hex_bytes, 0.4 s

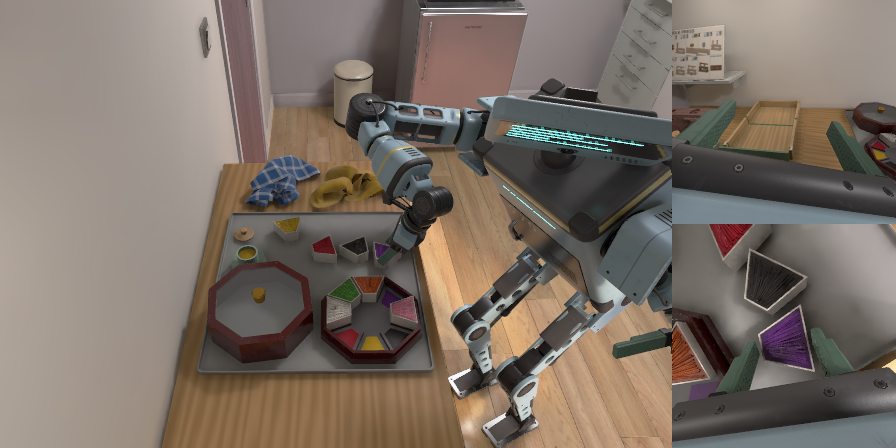R 134 921 916, -43 89 16, 35 0 94, 64. L 412 582 347, -97 7 -21, -18 30 94, 110. Base. Camera 970, 0 67 74, 100 0 0

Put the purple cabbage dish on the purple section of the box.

8037F983C7FF7F67F56D6800800800800800800000800800800
